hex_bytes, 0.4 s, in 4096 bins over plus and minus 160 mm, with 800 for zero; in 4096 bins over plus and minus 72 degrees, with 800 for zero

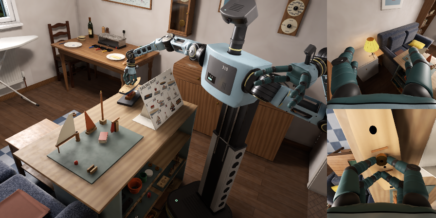R -193 784 1557, -6 99 -9, 81 0 -59, 17, tips 18 -16 130, 19 17 130, -19 4 126, -19 -6 126. L 349 278 592, -87 33 -38, -41 -2 91, 112, tips 19 66 131, 19 -66 131, -19 -66 131, -19 66 131. Base. Camera 924, 5 54 84, 100 -8 0

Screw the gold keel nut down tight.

80A7DC7FE818800905F9A8008008008008008008008008008008008007FF7FC7FF800800800000800800800800800800800800800800800800800800800
